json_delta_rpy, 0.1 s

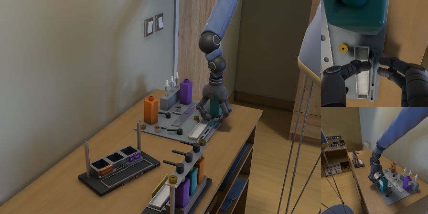R 389 -437 43, 0 0 -100, -88 48 0, 14, tips 0 -19 158, 15 18 161, -15 18 161. Base. Camera 705 1090 841, -5 -90 -43, -100 5 1

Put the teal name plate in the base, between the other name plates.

{"arm": {"grip": 0.02, "index": {"index_x": 0.0, "index_y": -1.0, "index_z": 0.0}, "middle": {"middle_x": 0.0, "middle_y": -1.0, "middle_z": 0.0}}}
